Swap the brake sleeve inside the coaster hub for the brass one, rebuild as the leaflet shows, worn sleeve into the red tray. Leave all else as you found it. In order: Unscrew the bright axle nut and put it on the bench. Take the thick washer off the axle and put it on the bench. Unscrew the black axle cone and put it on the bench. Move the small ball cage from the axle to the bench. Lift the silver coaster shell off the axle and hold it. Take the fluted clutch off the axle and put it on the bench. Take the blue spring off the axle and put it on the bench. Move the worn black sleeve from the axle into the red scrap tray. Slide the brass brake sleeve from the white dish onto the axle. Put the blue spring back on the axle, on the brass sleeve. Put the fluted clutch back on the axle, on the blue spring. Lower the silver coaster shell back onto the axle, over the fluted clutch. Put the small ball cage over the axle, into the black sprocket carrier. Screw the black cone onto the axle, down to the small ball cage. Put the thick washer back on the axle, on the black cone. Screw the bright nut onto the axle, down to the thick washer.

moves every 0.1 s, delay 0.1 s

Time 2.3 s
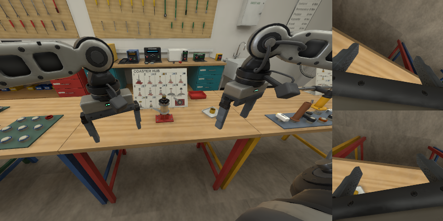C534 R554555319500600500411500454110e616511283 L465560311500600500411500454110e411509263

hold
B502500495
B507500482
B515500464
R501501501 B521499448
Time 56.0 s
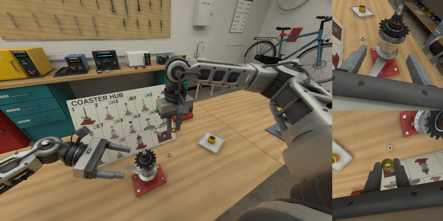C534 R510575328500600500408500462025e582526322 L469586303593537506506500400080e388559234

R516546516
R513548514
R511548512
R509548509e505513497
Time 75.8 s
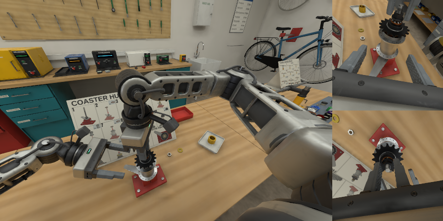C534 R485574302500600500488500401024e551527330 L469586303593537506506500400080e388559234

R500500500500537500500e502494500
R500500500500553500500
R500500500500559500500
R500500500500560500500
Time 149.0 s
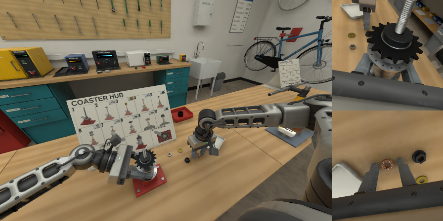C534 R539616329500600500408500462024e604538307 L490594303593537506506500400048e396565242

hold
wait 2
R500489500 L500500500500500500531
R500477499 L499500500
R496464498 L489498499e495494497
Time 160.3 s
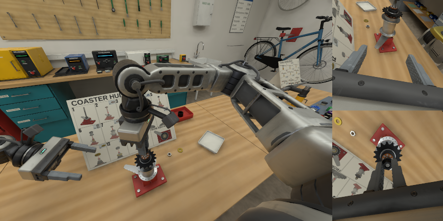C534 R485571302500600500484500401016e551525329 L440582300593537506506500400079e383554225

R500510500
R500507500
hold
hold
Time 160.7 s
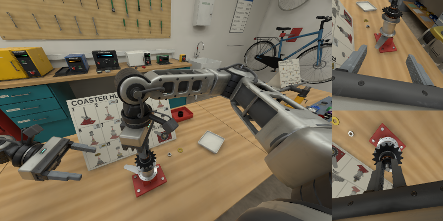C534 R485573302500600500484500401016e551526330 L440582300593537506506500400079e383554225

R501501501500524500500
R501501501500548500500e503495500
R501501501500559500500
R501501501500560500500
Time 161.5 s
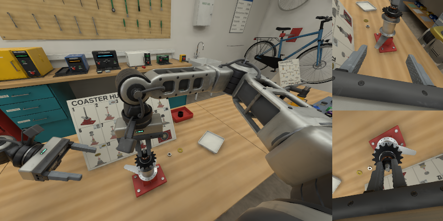C534 R485574302500600500400500491016e552523329 L440582300593537506506500400079e383554225

R501501500500560500500e501493499
R500501500500561500500
R500501501500561500500
R500501501500560500500
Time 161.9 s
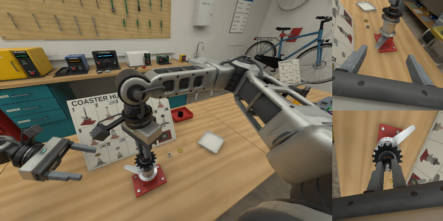C534 R485574302500600500429500571016e552521329 L440582300593537506506500400079e383554225

R500501501500560500500e502492499
R500501501500560500500
R500500501500560500500
R500500501500560500500
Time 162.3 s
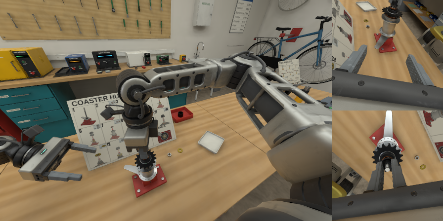C534 R485574302500600500508500600016e552518329 L440582300593537506506500400079e383554225

R500500501500560500500
R500500501500560500500e501491498
R500500501500560500500
R500500501500559500500
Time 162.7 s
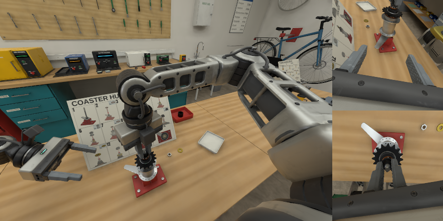C534 R485574302500600500588500548016e552514328 L440582300593537506506500400079e383554225

R500500501500559500500
R500500501500560500500e500489497
R500500501500560500500
R501500501500556500510
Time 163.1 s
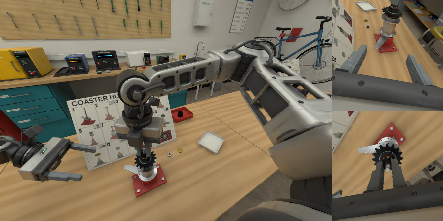C534 R485574302500600500597500475016e552512327 L440582300593537506506500400079e383554225

R501500501500536500508
hold
R500500500500502500500
R499500500500496500500
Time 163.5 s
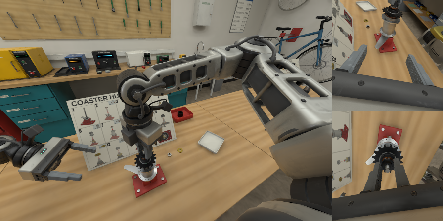C534 R485574302500600500578500437024e552510326 L440582300593537506506500400079e383554225

R499500500500476500500
R500500500500454500500
R500500500500443500500
R500500500500440500500e501506502
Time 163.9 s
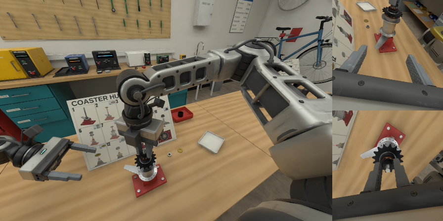C534 R485574302500600500599500487024e552512327 L440582300593537506506500400079e383554225

R500500500500440500500
R500500500501440500500
R500500500501440500500
R500500500500440500500
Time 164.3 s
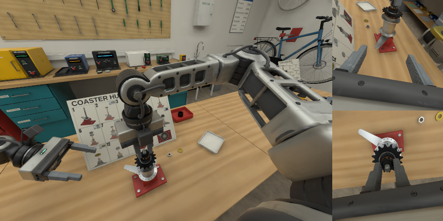C534 R485574302500600500580500559024e552515328 L440582300593537506506500400079e383554225

R500500500500441500500e500505501
R500500500500441500500
R500500500500440500500
R500500500500440500500
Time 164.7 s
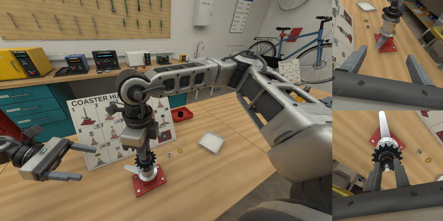C534 R485574302500600500506500600024e552517328 L440582300593537506506500400079e383554225

R500500500500440500500
R500500500500440500500e501504501
R500500500500441500500
R500500500500441500500
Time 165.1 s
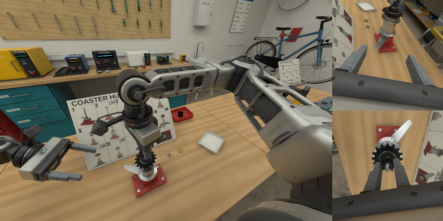C534 R485574302500600500427500569024e552520329 L440582300593537506506500400079e383554225

R500500500500440500500
R500500500500440500500
R500500500500440500500e498503500
R500501500500440500500
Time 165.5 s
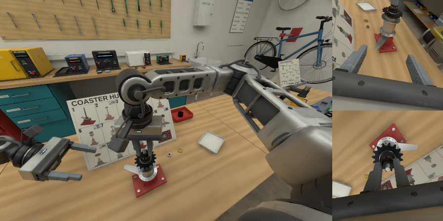C534 R485574302500600500401500489024e552523329 L440582300593537506506500400079e383554225

R500500500500441500500
R500500500500441500500
R500500500501440500500
R500500500501444500500e499501500
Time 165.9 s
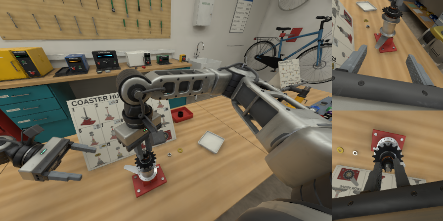C534 R485574302500600500445500417024e551526330 L440582300593537506506500400079e383554225

R500500500500465500500
R500500500500487500485
hold
hold
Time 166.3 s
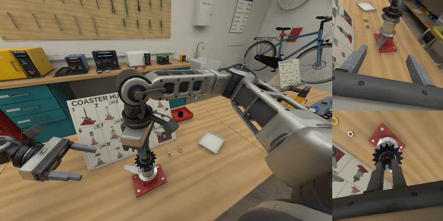C534 R485574302500600500484500401017e551526330 L440582300593537506506500400079e383554225

hold
R500500501500504500500
R500500501500524500500
R500500501500546500500
R500500501500558500500
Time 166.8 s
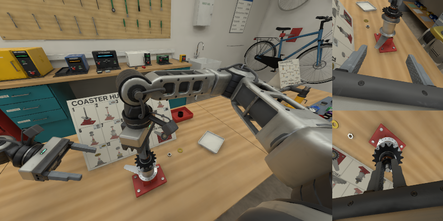C534 R485574302500600500471500404017e551526330 L440582300593537506506500400079e383554225

R500500501500560500500
R500500501500560500500e501492499
R500500501500561500500
R501500501500561500500
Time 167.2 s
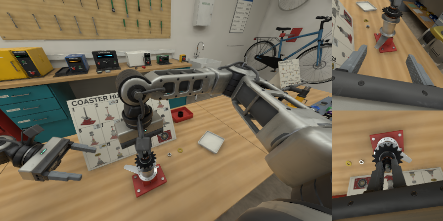C534 R485574302500600500409500458017e551524329 L440582300593537506506500400079e383554225

R501500501500560500500
R501500501500560500500
R501500501500561500500e501492499
R501500501500561500500
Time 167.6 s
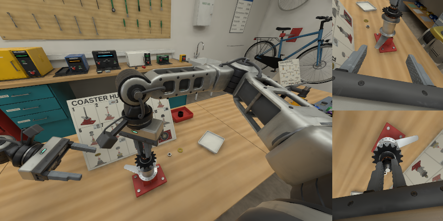C534 R485574302500600500410500543017e552522329 L440582300593537506506500400079e383554225

R501500501500561500500
R501500501500560500500
R501500501500560500500e501491498
R501500501500561500500
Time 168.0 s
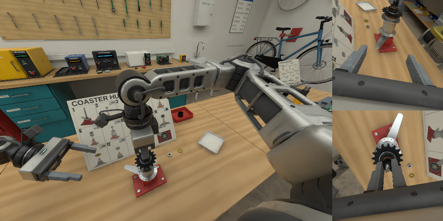C534 R485574302500600500475500597017e552520329 L440582300593537506506500400079e383554225

R501500501500561500500
R501500501500560500500
R501500501500560500500
R501500501500561500500e501490498
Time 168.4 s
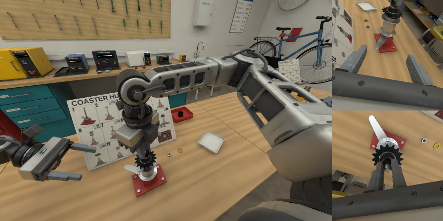C534 R485574302500600500567500575017e552516328 L440582300593537506506500400079e383554225

R501500501500561500500
R501500501500560500500
R501500501500560500500
R501500501500561500500e500490497
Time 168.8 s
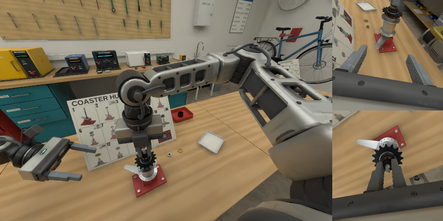C534 R485574302500600500600500508017e552513328 L440582300593537506506500400079e383554225

R500500501500557500500
R500500501500536500500
R500500501500514500500
hold
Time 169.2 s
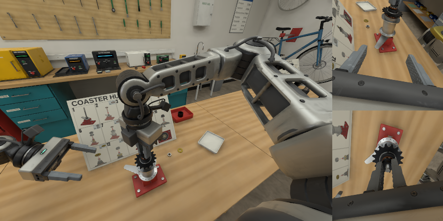C534 R485574302500600500579500439017e552510327 L440582300593537506506500400079e383554225

hold
R500500501500501500510
R500500501500501500508
hold
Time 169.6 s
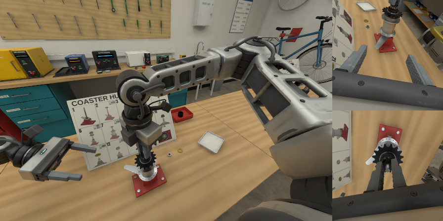C534 R485574302500600500578500437017e552510327 L440582300593537506506500400079e383554225

hold
R500500499500496500500
R500500499500475500500
R500500500500454500500
